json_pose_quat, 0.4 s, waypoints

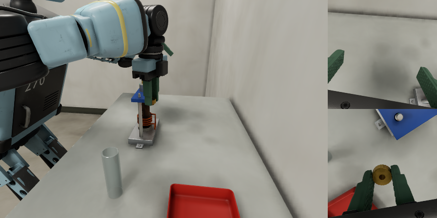R 537 -126 1048, 0 1 -100, 35 93 1, 26. L 542 248 1118, 73 -17 -67, -23 -97 0, 110. Base. Camera 628 -630 1251, -10 90 -42, 99 11 1
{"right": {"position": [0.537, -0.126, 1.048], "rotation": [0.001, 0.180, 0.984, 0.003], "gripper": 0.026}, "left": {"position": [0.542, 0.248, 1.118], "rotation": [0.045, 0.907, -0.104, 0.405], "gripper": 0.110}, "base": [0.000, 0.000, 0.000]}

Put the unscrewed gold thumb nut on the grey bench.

{"right": {"position": [0.566, -0.159, 0.969], "rotation": [0.003, 0.476, 0.879, 0.004], "gripper": 0.000}, "left": {"rotation": [0.046, 0.905, -0.102, 0.410]}}
